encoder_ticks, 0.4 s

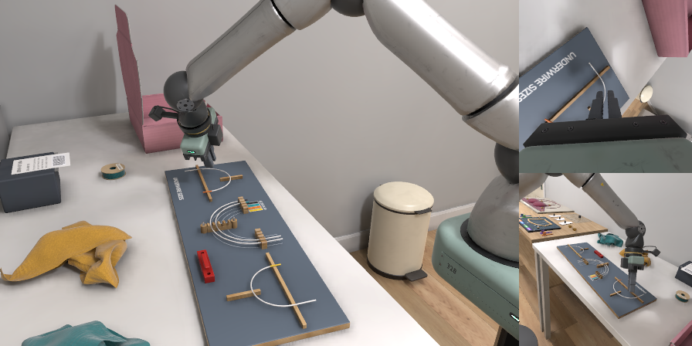R joints 47 46 7 83 -44 57 21, 416 -500 893, -30 -41 -86, -51 -69 51, 8. Torso joints 491. Camera 685 433 1329, -35 -83 -44, -92 39 -1
2584,2570,2127,2990,1550,2696,2283,8,491

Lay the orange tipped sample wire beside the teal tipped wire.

2602,2594,2136,2988,1529,2682,2299,9,490
